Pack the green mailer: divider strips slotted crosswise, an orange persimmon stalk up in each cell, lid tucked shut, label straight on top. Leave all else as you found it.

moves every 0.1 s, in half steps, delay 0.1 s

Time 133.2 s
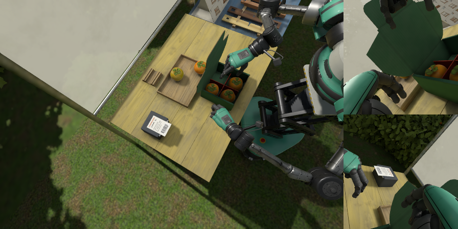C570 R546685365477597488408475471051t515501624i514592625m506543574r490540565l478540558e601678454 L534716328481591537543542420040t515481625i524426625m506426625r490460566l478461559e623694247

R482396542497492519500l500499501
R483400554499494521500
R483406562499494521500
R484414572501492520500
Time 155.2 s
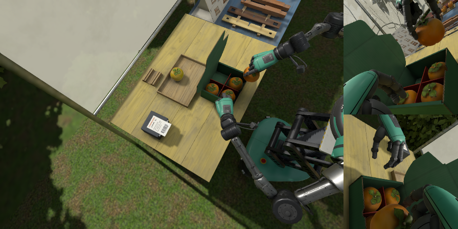C570 R578701374487598517406493468045t514506625i515587626m506545563r490543556l478542551e671683422 L544716341501591542500542409040t515481625i524426625m506426625r490460566l478461559e584694227

R452516529
R433524542
R424526549
R421528552
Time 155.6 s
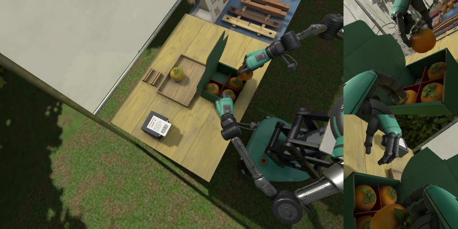C570 R570704379487598517406493468045t514506625i515587626m506545563r490543556l478542551e668684420 L544716341501591542500542409040t515481625i524426625m506426625r490460566l478461559e584694227

R424526549t502517499
R438520539
R456514528502500501500
R477506514
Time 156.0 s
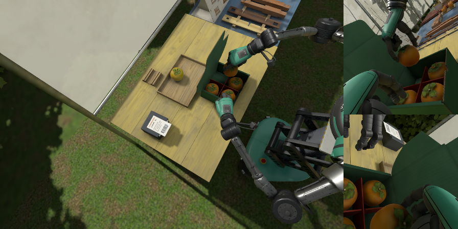C570 R553710390487598517406493468045t515506625i515587626m506545563r490543556l478542551e659684415 L543716341501591542500542409040t515481625i524426625m506426625r490460566l478461559e584694227

hold
hold
R502496499
R499500502
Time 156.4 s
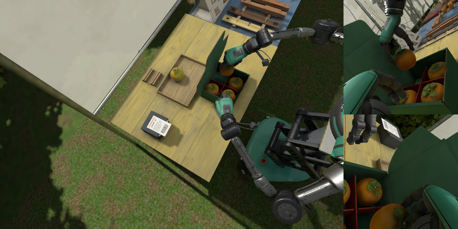C570 R551711391487598518406493468045t515506625i515587626m506545563r490543556l478542551e658684415 L544716341501591542500542409040t515481625i524426625m506426625r490460566l478461559e584694227

R484512508
R468526512
R474542511
R487552505500498500500
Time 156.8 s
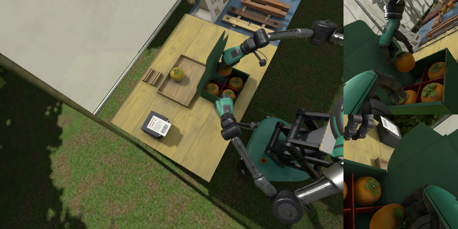C570 R547715393487598518406493468045t515506625i515587626m506545563r490543556l478542551e656686413 L544716341501591542500542409040t515481625i524426625m506426625r490460566l478461559e584694227

R499556502
R500554500e507516496
R501548498e508514498
R502538499e505512497
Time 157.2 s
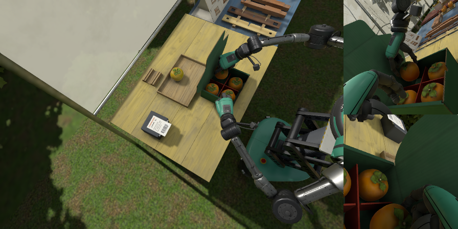C570 R546725394487598517406493467045t515506625i515587626m506545563r490543556l478542551e656689412 L544716341501591542500542409040t515481625i524426625m506426625r490460566l478461559e584694227

R500532500e505512497
R500528500
R501528498
R501522498
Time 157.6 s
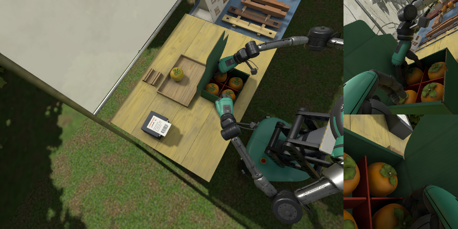C570 R546734394487598517406493467045t516506625i515587626m506545563r490543556l478542551e657692411 L544716341501591542500542409040t515481625i524426625m506426625r490460566l478461559e584694227

R502514499t499517499
hold
hold
hold
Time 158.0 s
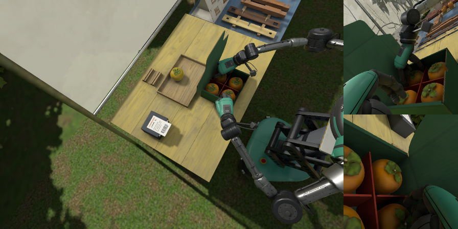C570 R546736394487598517406493467045t514506624i515587625m506545563r490543556l478542551e657693410 L544716341501591542500542409040t515481625i524426625m506426625r490460566l478461559e584694227

R500498500
Rt502517499
hold
hold
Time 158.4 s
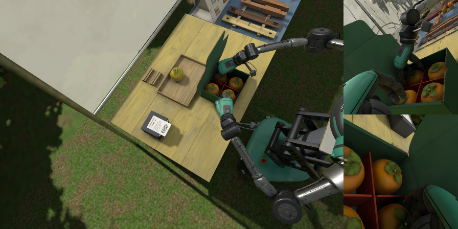C570 R546736394487598517406493467045t514506624i515587625m506545563r490543556l478542551e657693410 L544716341501591542500542409040t515481625i524426625m506426625r490460566l478461559e584694227

R500500500t501510500i500490500
Rt500502500i500498500
Rt500499500i500501500
Rt500499500i501501500
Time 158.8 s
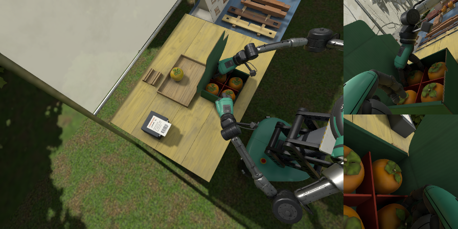C570 R546736394487598517406493467047t514505624i515588625m506545563r490543556l478542551e657693410 L544716341501591542500542409040t515481625i524426625m506426625r490460566l478461559e584694227

Rt500498500i500502500
Rt500498500i500502500
Rt501498500i500502500
hold
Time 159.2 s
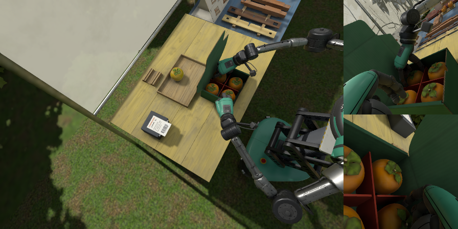C570 R546736394487598517406493467051t514502624i515591625m506545563r490543556l478542551e657693410 L544716341501591542500542409040t515481625i524426625m506426625r490460566l478461559e584694227

Rm500500501
Rm500499505r500500503l500499501
Rm500499506r500499504l501498505
Rt501500500i500501500m500500506r500496505l500498504
Rm500500506r500498506l501498504
R502490499m500499505r500500504l500499504 L499486504500498500500
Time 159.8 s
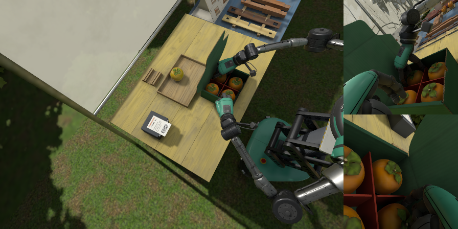C570 R546736394487598517406493467052t514502624i515592625m506545569r490541561l478540555e657693410 L544716341501591542500542409040t515481625i524426625m506426625r490460566l478461559e584694227

R502470499m500499504r500501503 L493456514501492498500
R504448499t500499500r500500502l500500503 L488426526501486496500
R509436496 L484406533500484494500
R519430495496502501500r500499501 L482396536500482494500
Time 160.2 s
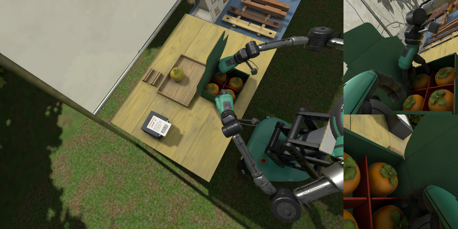C570 R547729393487598518406493467052t515501624i515593625m506544574r490541565l478539559e657690412 L542705344500591542507542410040t515481625i524426625m506426625r490460566l478461559e580691231

R535428501490506503500r500500501 L482392536502480493500
R550434516483510505500 L483394539502478491500
R565454543471516508500 L484396543502474491500
R575474565459520511500 L484396548501468489500
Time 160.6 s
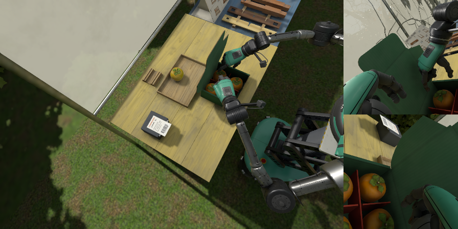C570 R553717394485598512405489471052t515501624i515593625m506544574r490540566l478539559e663688416 L538686351499590543520542412040t515481625i524426625m506426625r490460566l478461559e574686238

R578484577454522512500e610502535 L485398552503462487500
R572484576453522510500 L484402558502456485500
R562482571455524510500 L483408560504452482500
R548484564455526510500 L479420570501452481500
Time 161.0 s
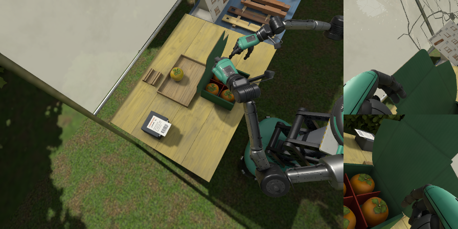C570 R568712407477596485403475492052t515501624i515593625m506544574r490541566l478539559e684688423 L535665362496590543546540421040t515481625i524426625m506426625r490460566l478461559e568677253

R534482559457526511500 L472444584499452480500
R519482557457526511500 L469466589497454482500
R503480553457528509500 L473484577496464485500
R487480547459528509500 L481494555497476488500
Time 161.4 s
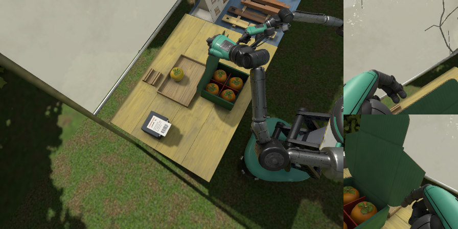C570 R575707420462583459407469522052t515501624i515593625m506544574r490541566l478539559e698689424 L529651380495591540578529444040t515481625i524426625m506426625r490460566l478461559e568662279

R475476540461530508500 L490500525498488494500
R466476536460530506500
R462476535460530506500
R460476535461532508500e477502500
